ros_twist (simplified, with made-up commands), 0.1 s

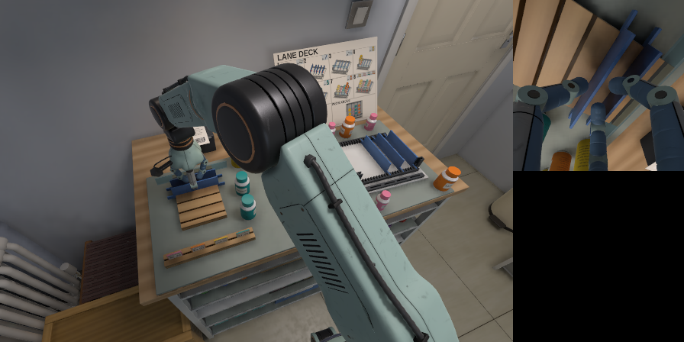R 550 212 927, 0 0 -100, 100 0 0, 27, tips 0 -21 147, 19 11 146, -19 10 146. Base. Head -19 50. Camera 46 185 1518, 61 -21 -76, -32 -95 0

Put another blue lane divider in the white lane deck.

twist: {linear: {x: 0.004, y: -0.001, z: -0.061}, angular: {x: 0.00, y: 0.00, z: 0.00}}
gripper: {position: 0.026}
thumb: {thumb_x: 0.000, thumb_y: 0.000, thumb_z: 0.000}
index: {index_x: 0.000, index_y: 0.000, index_z: 0.000}
middle: {middle_x: 0.000, middle_y: 0.000, middle_z: 0.000}
cmd_vel: {linear: {x: 0.000, y: 0.000}, angular: {z: 0.00}}
head: {pan: 0.00, tilt: 0.00}
